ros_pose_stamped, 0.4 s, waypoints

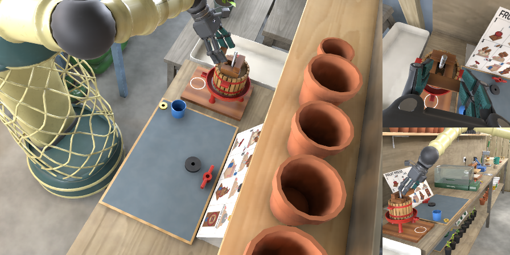R 696 292 244, 62 7 -78, 12 -99 1, 67. Base. Camera 962 -488 1010, -22 49 -84, 86 51 8
pose: {position: {x: 0.6956, y: 0.2920, z: 0.2439}, orientation: {x: -0.941, y: -0.056, z: -0.332, w: 0.017}}
gripper: {position: 0.0670}
base: {forward: 0.0000, left: 0.0000, turn_left: 0.000}

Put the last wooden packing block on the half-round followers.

pose: {position: {x: 0.7118, y: 0.3077, z: 0.2370}, orientation: {x: -0.939, y: -0.072, z: -0.335, w: 0.025}}
gripper: {position: 0.0573}
base: {forward: 0.0001, left: 0.0000, turn_left: 0.000}
